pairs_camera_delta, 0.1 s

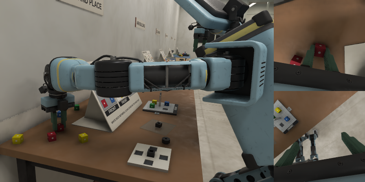R 377 -248 1166, -6 97 24, 65 -15 75, 110. L -304 136 759, -6 97 24, 67 -14 73, 24. Base. Camera 352, 5 -97 -24

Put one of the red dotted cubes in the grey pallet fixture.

R: position x=+0 y=+0 z=+0 | L: position x=+1 y=-13 z=-3 grip=-23 | base forward=+0 left=+0 turn_left=+0.0
